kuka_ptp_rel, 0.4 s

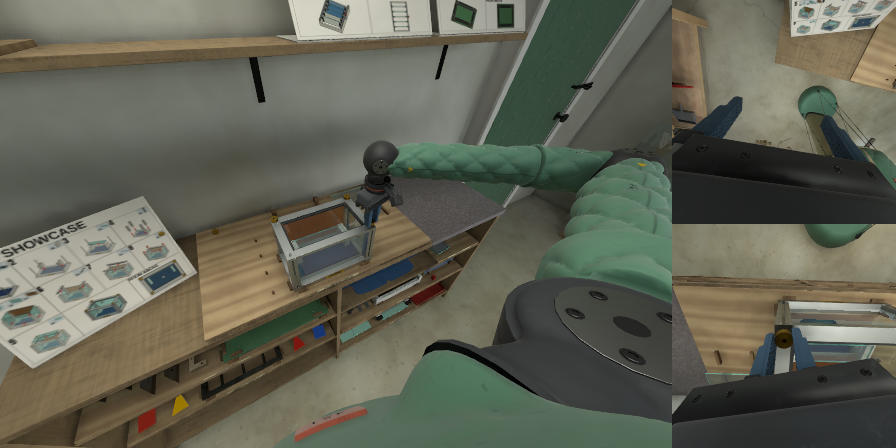R joints 73 77 -78 133 -96 89 -140, 542 -371 1059, 0 0 -100, -26 97 0, 23. L joints 23 112 -1 113 119 -102 21, 496 601 1434, 0 0 -100, 0 -100 0, 110. Torso joints 771. Base. Head -27 43. Camera 131 -36 1535, 65 -33 -69, -45 -89 0

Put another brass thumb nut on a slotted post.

R: PTP_REL {A1 -0.12, A2 0.01, A3 -0.04, A4 -0.11, A5 -0.11, A6 -0.11, A7 -0.12}
R: GRIP(0.6)
